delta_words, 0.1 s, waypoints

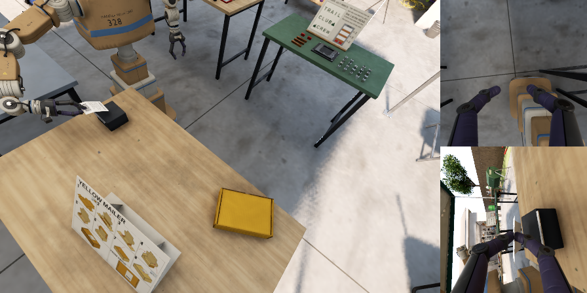R -540 790 648, 89 30 34, -28 95 -11, 0, tips 0 -5 146, 0 6 146. L -151 816 1187, 15 98 -14, -69 0 -72, 45, tips 0 31 146, 0 -31 147. Base. Camera 952, 12 84 53, 99 -15 0

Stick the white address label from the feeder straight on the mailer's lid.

R right 20 away 20 tipaway 0 open 1t500512494i500483491 L down 1 tipaway 0 close 1t500500500i500500499 B500499500
